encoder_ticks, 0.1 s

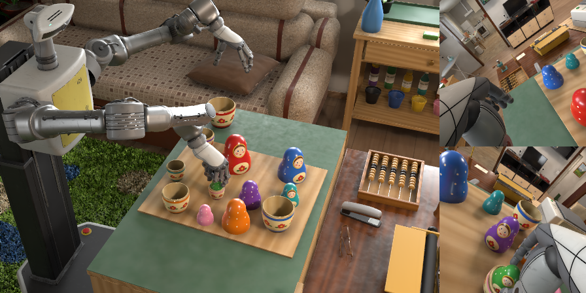R joints 105 33 -104 93 -111 70 -72, 636 -18 80, 1 0 -100, 94 -33 0, 23, tips 14 23 134, 16 77 135, 7 47 70, -12 46 62. L joints 53 72 -16 126 73 -101 54, 582 342 315, 0 0 -100, -100 0 0, 104, tips 9 10 133, 25 -112 135, 6 -113 135, -11 -113 131. Torso joints 692. Base. Camera 1060 -1347 1297, -23 76 -61, 96 29 -1
3246,2420,868,3102,790,2847,1234,23,14,23,134,16,77,135,7,47,70,-12,46,62,2649,2867,1867,3484,2876,896,2664,104,9,10,133,25,-112,135,6,-113,135,-11,-113,131,692,0,0,2048

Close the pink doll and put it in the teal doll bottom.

3246,2419,868,3101,790,2847,1233,26,14,22,134,16,80,135,7,47,77,-11,45,68,2649,2867,1867,3484,2876,896,2664,104,9,10,133,25,-112,135,6,-113,135,-11,-113,131,692,0,0,2048
